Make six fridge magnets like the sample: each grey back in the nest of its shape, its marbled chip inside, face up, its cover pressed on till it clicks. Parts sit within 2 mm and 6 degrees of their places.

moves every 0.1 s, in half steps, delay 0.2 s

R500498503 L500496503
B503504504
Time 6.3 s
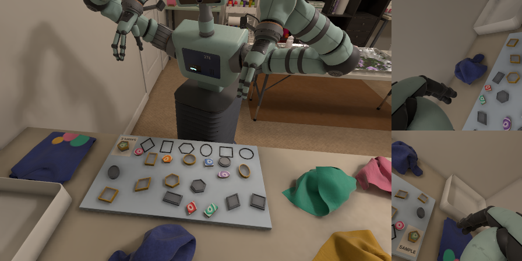C541 R453562417500600500454500411080t513490603i518589604m503590605e407535485 L540565372500600500546500589081t513510603i518411604m503410605e615558403

B510514513
B519526525
B526537535
B530543541
B530543542
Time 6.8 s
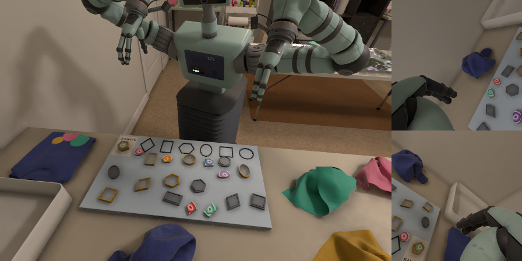C541 R462562406501600500459500409080t513490603i518589604m503590605e412535474 L550565365500600500541500591081t513510603i518411604m503410605e622558400

B527538537
B521529528
B512517517
hold
hold
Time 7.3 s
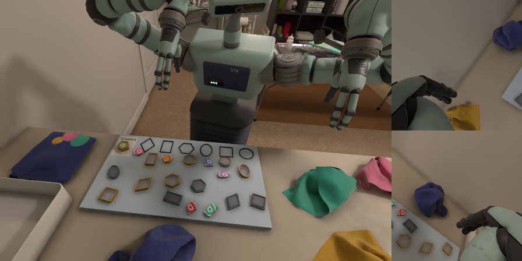C541 R491562375500600501472500404080t513490603i518589604m503590605e431534436 L584566346499600500528500596081t513510603i518411604m503410605e650558392

hold
hold
hold
hold
hold
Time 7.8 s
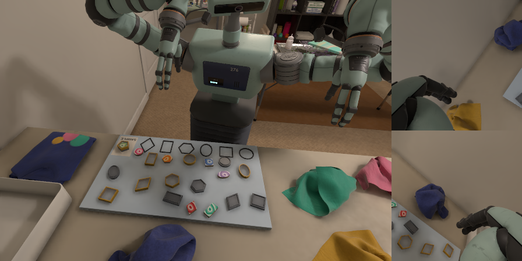C541 R490562375500600500472500404080t513490603i518589604m503590605e433535433 L584565347500600500528500596081t513510603i518411604m503410605e652558392

hold
hold
hold
R510514499500492500500t500505501i500495501m500495500
R523532498500482500500t500510501i500490501m500489500
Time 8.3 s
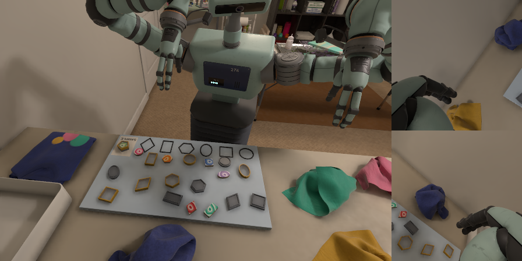C541 R491562375500600500472500404080t513490603i518589604m503590605e433535433 L584565347500600500528500596081t513510603i518411604m503410605e652558392

R536556497500468500500t500511501i500488501m500488500
R548576494499458499500t500512500i500488500m500488500
R556584493499454499500t500505500i500498500m500499500
R556586493500452500500t501518500i500490500m500495500
R557586494500450500500t500503500i500498500
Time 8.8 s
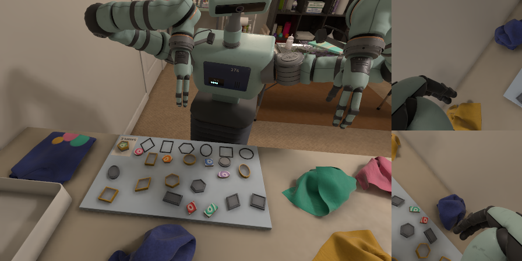C541 R498575373500600500494500400063t513501605i518576606m503578605e432541427 L584565347500600500528500596081t513510603i518411604m503410605e652558392

R557586494500450497500t500512500i500492500m500495500
R556588493500452497500t499495500i500502500m500498500
R556588493499452499500
R557588494499452499500
R556586493499452499500
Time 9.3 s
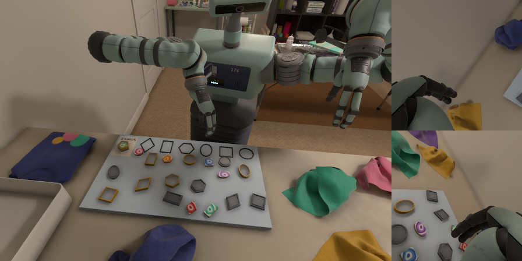C541 R516602370500600500543500410047t513511605i518570606m503572605e434557415 L584565347500600500528500596081t513510603i518411604m503410605e652558392

R556588493500452500500
R553584493500454500500
R541564495499464499500
R527542497499476499500
R511518501499488499500
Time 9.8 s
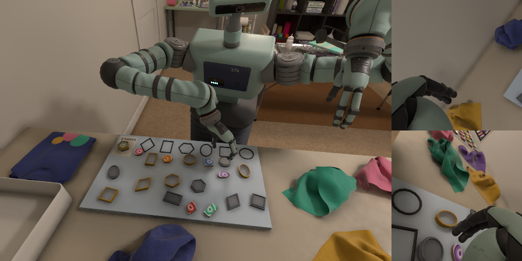C541 R531625368500600501577501437053t512507605i518572606m503572605e441574405 L584565347500600500528500596081t513510603i518411604m503410605e652558392

R501504501
hold
hold
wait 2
R498494504
hold
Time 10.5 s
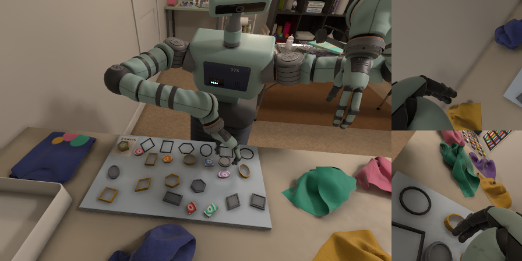C541 R533630367500600500582500443053t512507605i518572606m503572605e444579403 L584565347500600500528500596081t513510603i518411604m503410605e652558392

hold
hold
R500516503500498500500e501496499
R500534503499498499500e501496499
R500528503e503500497
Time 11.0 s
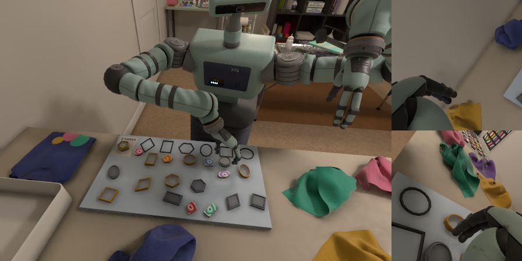C541 R533630368500600500582500443053t512507605i518572606m503572605e444578404 L584565347500600500528500596081t513510603i518411604m503410605e652558392

R499514501e501498499
hold
R498502504m500499500
Rt500506500i500497500m500497500
Rt501512499i500493499m500495499
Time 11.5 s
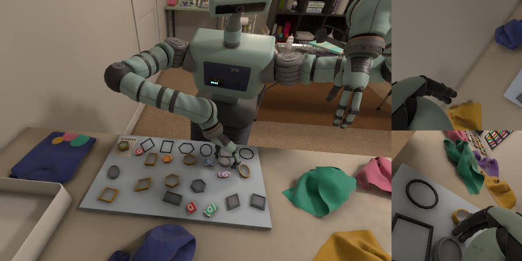C541 R533635368501600500583499444053t513506605i518572606m503572605e445577403 L584565347500600500528500596081t513510603i518411604m503410605e652558392

Rt501513499i500492499
R499500501t501511499m500496499
Rt501509499i500496500m500495500
Rt500503500i500498500m500497501
Rt500503500m500497501
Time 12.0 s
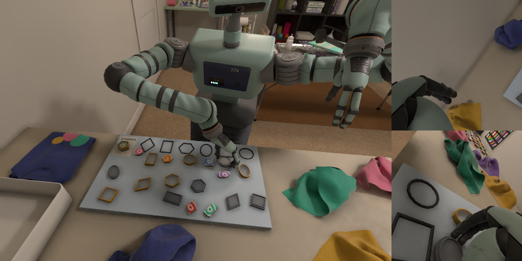C541 R533635368500600500583500444041t513513604i518566605m504567604e445577403 L584565347500600500528500596081t513510603i518411604m503410605e652558391

R500498503t500504500i500498500m500498500
Rt500505500i500497500m500498500
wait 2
R499492501500500500500
R499484501
R500474503
R507468507501504501500
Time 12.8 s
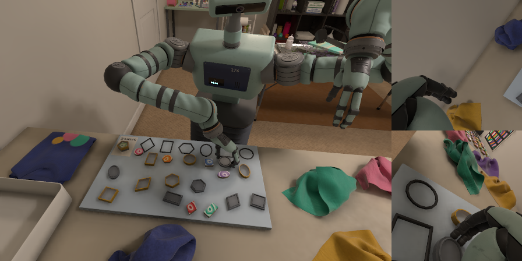C541 R533634367500600500583500444040t513513605i518565605m503566605e445576403 L584565347500600500528500596081t513510603i518411604m503410605e652558392

R540470523501526501500
R576480542500550500500
R595494551499560501500
R591504550497558500500
R555504531499536499500
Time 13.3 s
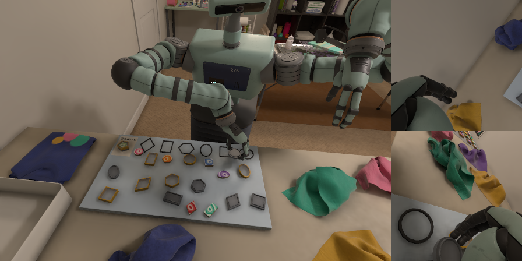C541 R545628373500600501566501425040t513513605i518565605m503566605e453571399 L584565347500600500528500596081t513510603i518411604m503410605e652558392

R516500512499514499500
hold
Rm500497499
R499498501501498499500
R500506503501496499500
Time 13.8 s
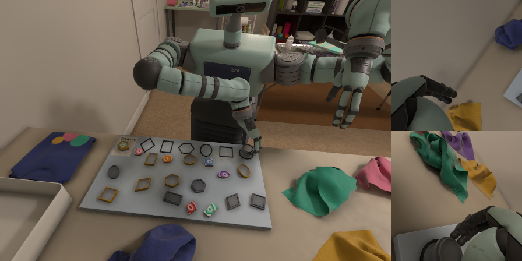C541 R554630378500600499547500412040t513513605i518565605m503566605e471569394 L584565347500600500528500596081t513510603i518411604m503410605e652558391

R497516503500496500500
R497516503500496500500
R497512503
R497508503
R500504503
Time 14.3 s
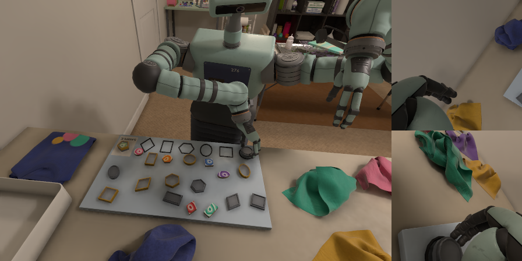C541 R554633378500600500550500413040t513513605i518565605m503565605e470571394 L584565347500600500528500596081t513510603i518411604m503410605e652558391

hold
hold
hold
Re494518500
Re492536500
Re492540500
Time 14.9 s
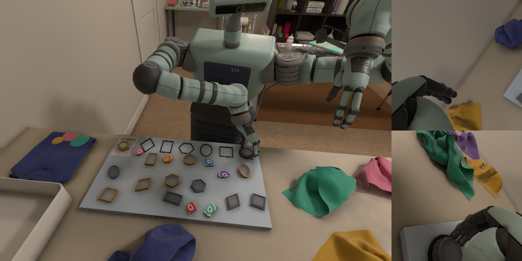C541 R554634378500600500550500413040t513513605i518565605m503565605e470572394 L584565347500600500528500596081t513510603i518411604m503410605e652558391

Rt500502500i500499500m500499500
Rt500499500i500501500m500501500
Rt500499500
Rt500498500i500502500m500502500
Rt500498500i500503500m500503500
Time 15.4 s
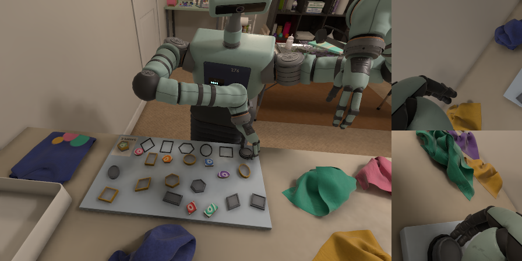C541 R554634378500600500550500413040t513512605i518565605m503565605e469578394 L584565347500600500528500596081t513510603i518411604m503410605e652558391

Rt500496500i500505500m500505500
R499482501t500496500
R499464501
R499462487500508500500t500499500
R499470466500520500500
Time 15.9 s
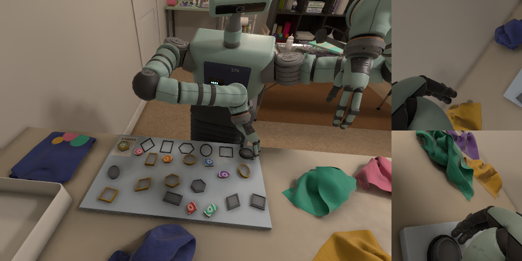C541 R554633378500600500550500413049t512508605i518570605m503570605e469577394 L584565347500600500528500596081t513510603i518411604m503410605e652558391

R499482433500536500500
R499492404500550500500e541500495
R498496388499558501500e554510494
R498496385497562500500e565510495
R498498385497562500500e579510498
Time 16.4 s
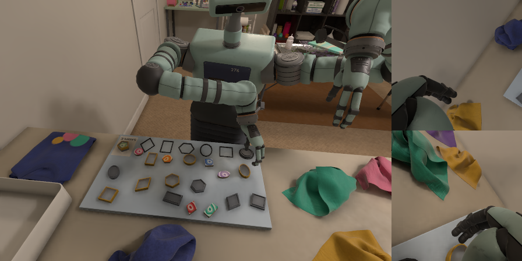C541 R554627367500600501531501405051t512507605i518571605m503571605e474573394 L584565347500600500528500596081t513510603i518411604m503410605e652558391

R498502388497560500500e593516504
R500506411497548500500
R497510440497532500500
R497506470496518501500
R498500491
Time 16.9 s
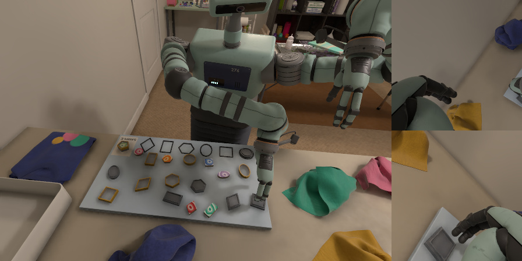C541 R554628334500600502472502404051t512507605i518571605m503571605e495576394 L584565347500600500528500596081t513510603i518411604m503410605e652558391

hold
hold
R498516504
R498532504497500500500e504516502
R498528504e506508500
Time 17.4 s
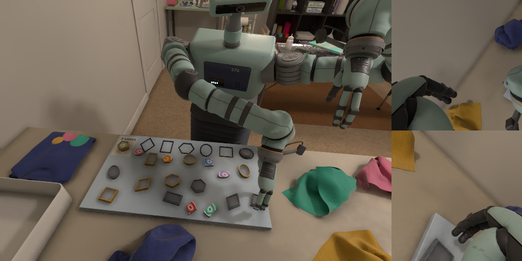C541 R554629330500600500465500406051t512507605i518571605m503571605e501577395 L584565347500600500528500596081t513510603i518411604m503410605e652558391

R499514501e506504503
hold
R498500504
Rt501501500
hold
